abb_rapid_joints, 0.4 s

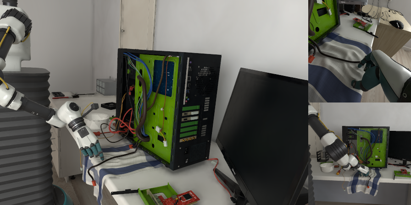R joints -33 43 95 -13 -52 134, 275 -548 755, 43 0 -90, 0 -100 0, 29, tips 15 13 125, 15 70 126, 6 44 74, -10 41 66, -22 39 59. Torso joints 383. Camera -17 -1414 1188, 52 83 -21, 85 -52 6
MoveAbsJ [-33.5,42.6,95.5,-13.0,-51.8,134.3], vmax, fine, tool0;
g_MoveTo 29.0;
Set_thumb [15.3,12.8,124.5];
Set_index [15.4,69.8,126.2];
Set_middle [6.3,43.8,74.3];
Set_ring [-9.7,40.7,66.2];
Set_little [-21.6,39.2,59.5];
Set_torso [383.0];

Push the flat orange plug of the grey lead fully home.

MoveAbsJ [-33.3,42.3,95.3,-12.8,-51.6,134.1], vmax, fine, tool0;
g_MoveTo 24.8;
Set_thumb [14.8,12.5,124.5];
Set_index [15.4,59.9,125.2];
Set_middle [6.2,43.0,74.4];
Set_ring [-9.8,40.9,66.2];
Set_little [-20.7,39.2,59.3];
